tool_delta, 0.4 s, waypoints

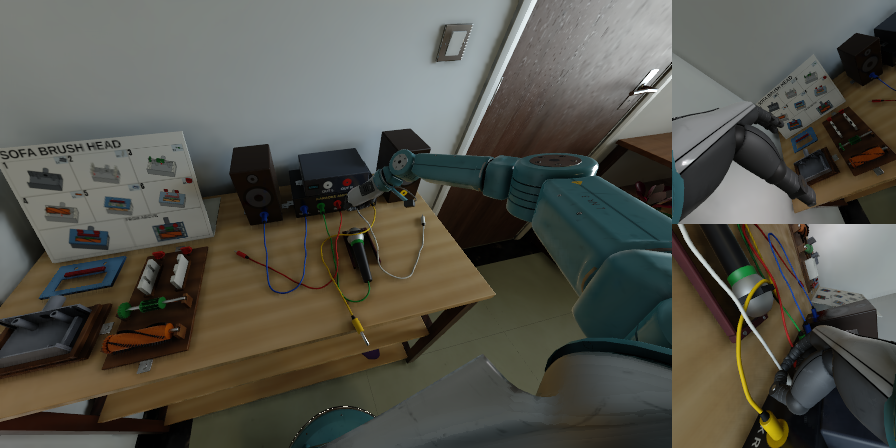R 62 500 536, -11 90 41, -96 0 -27, 0, tips 20 36 105, 19 53 108, 7 44 67. L -478 112 74, 0 100 0, 39 0 -92, 96, tips 15 12 123, 21 -106 124, 4 -106 125. Base. Head -23 47. Camera 531, 0 73 68, 100 0 0

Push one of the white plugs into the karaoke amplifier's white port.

R501498499500499501500t499504498i501498498m500500503 L500498501500500500500 B500500500 E501500
